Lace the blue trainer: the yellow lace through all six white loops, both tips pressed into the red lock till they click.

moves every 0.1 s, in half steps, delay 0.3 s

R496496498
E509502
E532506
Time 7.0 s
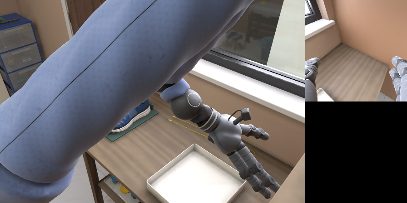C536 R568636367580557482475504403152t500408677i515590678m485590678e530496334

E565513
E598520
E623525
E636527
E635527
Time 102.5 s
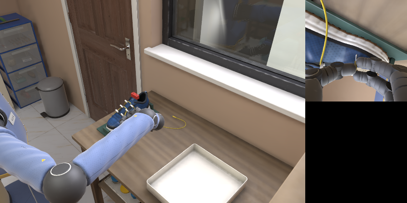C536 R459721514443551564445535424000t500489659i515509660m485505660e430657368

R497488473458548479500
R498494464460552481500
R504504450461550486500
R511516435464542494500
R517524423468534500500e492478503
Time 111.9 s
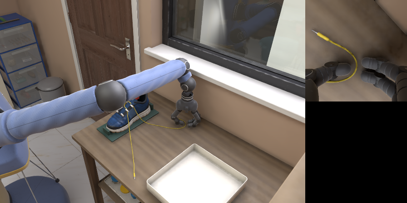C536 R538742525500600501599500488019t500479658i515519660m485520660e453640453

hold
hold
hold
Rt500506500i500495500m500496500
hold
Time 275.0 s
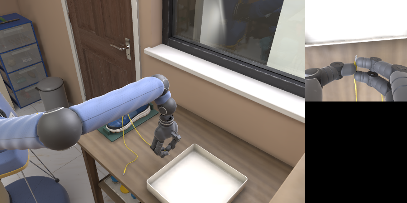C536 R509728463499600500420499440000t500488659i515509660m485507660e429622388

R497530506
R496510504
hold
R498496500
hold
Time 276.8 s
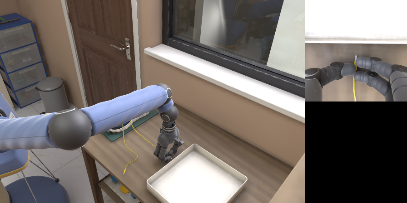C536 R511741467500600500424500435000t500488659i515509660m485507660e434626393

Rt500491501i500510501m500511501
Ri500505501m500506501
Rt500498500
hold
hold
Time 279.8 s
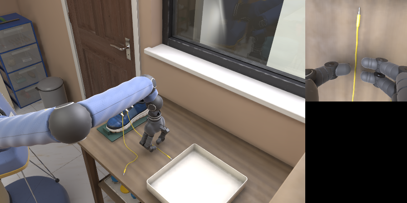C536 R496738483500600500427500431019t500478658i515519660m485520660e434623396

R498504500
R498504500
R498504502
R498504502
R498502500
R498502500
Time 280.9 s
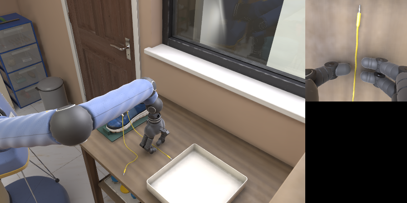C536 R496741483500600500427501431019t500478658i515519660m485520660e434625395

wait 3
Rt500505500i500496500m500496500
Rt500506500i500495500m500495500
Ri500495500m500495500
Rt500504500i500495500m500495500
Ri500495500m500495500
Rt500503500i500495500m500495500
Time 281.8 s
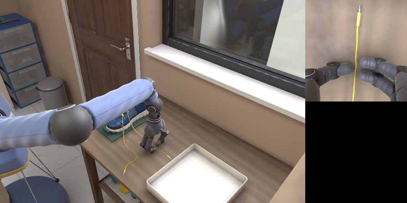C536 R496741483500600500427501431011t500483658i515516660m485516660e434625395

Rt500503500i500495500m500495500
Rt500504500i500495500m500495500
R498498500t500504500
Rt500501500i500499500m500499500
R498500500t500501499i500498499m500498499
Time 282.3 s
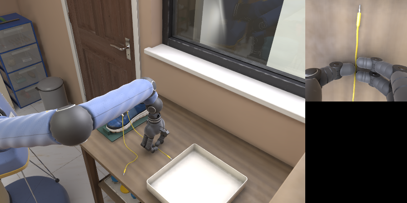C536 R496741483500600500427501431000t500487658i515509660m485509660e434625395

Rt500504497i500496498m500496498
Rt500506496i500494497m500494497
hold
Rt500505497
hold
hold
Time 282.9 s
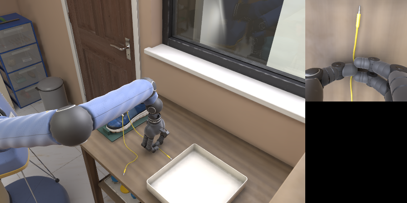C536 R496742483500600500427501431000t500491657i515505659m485505659e434625395

R498492500500502500500
R500486500500506498500
R500478500500512496500
R500470498502516496500
R502462496502522496500
R502458496503526494500
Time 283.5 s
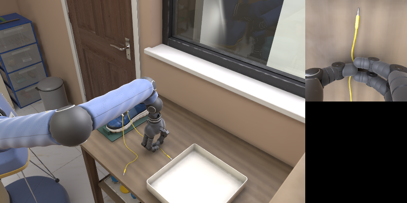C536 R496740482501600501425501434000t500491657i515505659m485505659e434625395

R500458496503530492500
R498458496505534492500
R498458498505534494500e488494483
R498460500505534494500e488494485
R498462502507534493500e488498483
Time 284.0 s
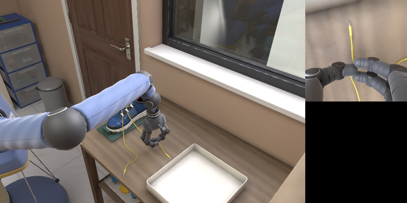C536 R497730481507600503412507454000t500491657i515505659m485505659e431624390

R496464500507536493500
R494464501507534495500
R491466507507534495500
R489466509509534495500
R487468511509534493500
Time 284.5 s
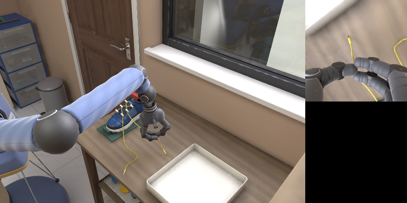C536 R497721481514599505402515486000t500491657i515505659m485505659e427622385

R485468510509534493500e491498487
R485470512511534495500e491496491
R482470514511534495500
R482470516511534495500
R480470518513534495500
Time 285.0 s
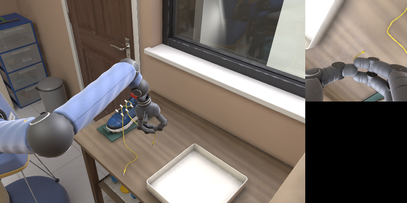C536 R495712483522597507404520519000t500491657i515505659m485505659e424621382

R478472518513532495500
R478472518513532495500
R478472520512532497500e494494497
R478472520514532498500e492492497
R477474522515532496500e494494497
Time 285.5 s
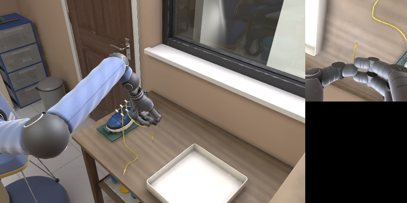C536 R490705488529595510416521551000t500491657i515505659m485505659e422620380

R475474521515532496500e488482501
R475476521514532498500e481470504
R473476523516532498500e486478502
R473476525517532496500e494490501
R473478523517532496500e498494502
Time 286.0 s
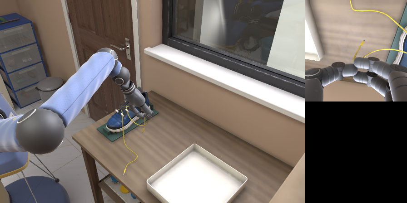C536 R485699493536592512437514576000t500491657i515505659m485505659e420616380

R473480525516530498500e500494504
R471480529518530498500e499494506
R469482529518530498500
R471482527518530498500
R471482529518530498500
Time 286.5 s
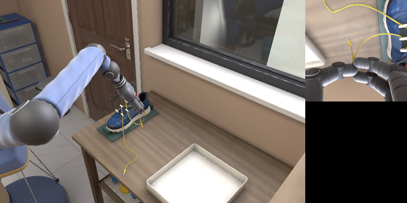C536 R478693500543589515463502593000t500491657i515505659m485505659e417610382

R469484529520530498500
R466484530520530498500
R467486528520530498500e496482518
R466488532520530498500
R457488539520528498500
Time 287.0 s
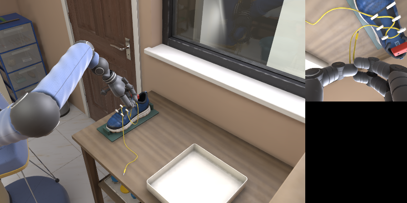C536 R470689507549585517492485599000t500491657i515504659m485505659e417607386

R450490547520526498500e487458541
R444492552514518498500e474438553
R441494556506508499500e479446558
R454496551e494468552
R467498543e501482542
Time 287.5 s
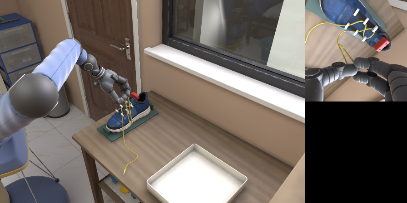C536 R460687518556581519517467593000t500491657i515504659m485505659e415598395

R478498532
R487496523
R493496511502500500500
hold
hold
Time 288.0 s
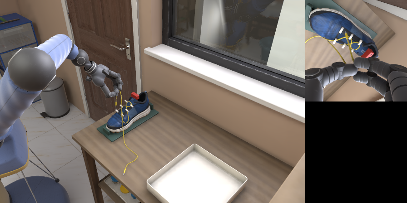C536 R450686529556581518518466592000t500491657i515504659m485505659e412587410

hold
hold
hold
hold
hold
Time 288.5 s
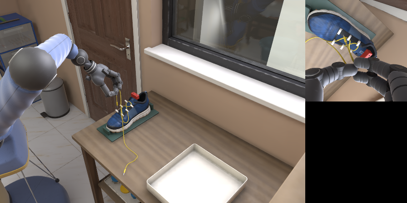C536 R450686530556580519519465592000t500491657i515504659m485505659e412587411

hold
hold
hold
hold
hold
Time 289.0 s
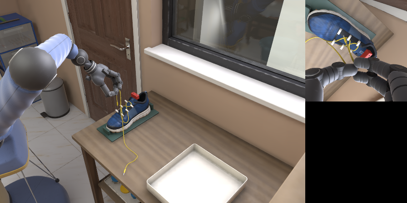C536 R450686530556580519519465592000t500491657i515504659m485505659e412587411

hold
R498500500
R496504498
R496506498
R496506498
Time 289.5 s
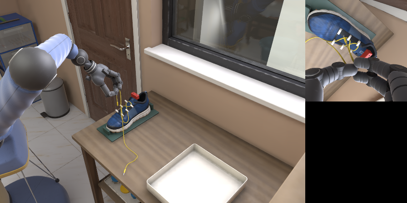C536 R450686530556580519519465592000t500491657i515504659m485505659e412587411

R496506498
R496506498
R496504500
R496504500
R496504500
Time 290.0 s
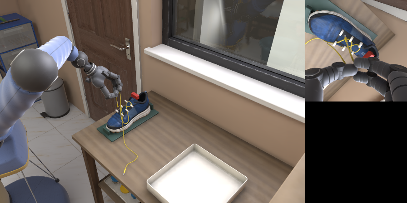C536 R450689529556580519519465592000t500491657i515504659m485505659e413588410

R496506500
R494506499
R494506497
hold
R498500500
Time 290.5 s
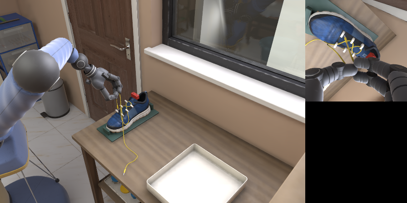C536 R450691529556580519519465592000t500491657i515504659m485505659e414589410

R498500502
R498502502
hold
R496500502
R496500502e500500500
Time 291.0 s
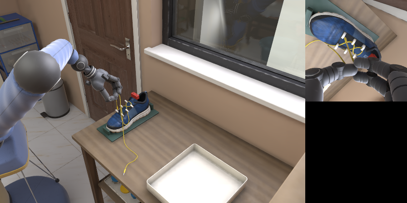C536 R449692528556580519519465592000t500491657i515504659m485505659e415589410

R498502502
hold
R500502500
R508504501
R516508504
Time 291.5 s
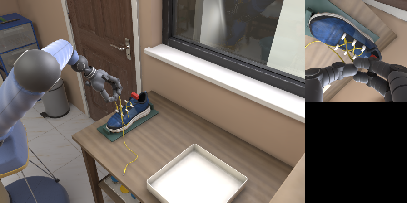C536 R449693528556580519519465592000t500491657i515504659m485505659e414589411

R516510504
R508510501
R496504496
R487500492
R485498490
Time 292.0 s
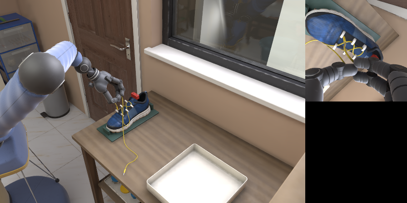C536 R453696529556581519519465592000t500491657i515504659m485505659e417591411

R485498490
R485498490
R485498490e491498489
Re493498491
R494496499
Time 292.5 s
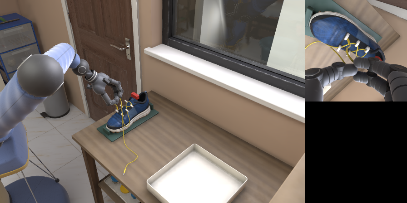C536 R450697526556580519519465592000t500491657i515504659m485505659e417592409

hold
hold
R503496506
R509492511
R511490513
R511490513
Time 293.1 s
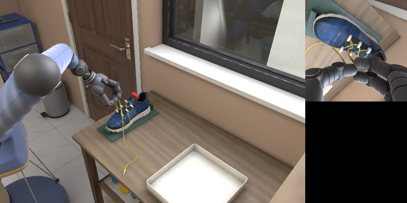C536 R449697525556580519519465592000t500491657i515504659m485505659e415591408

R511490513
R509492513
R505492511
R503490508
R501490506
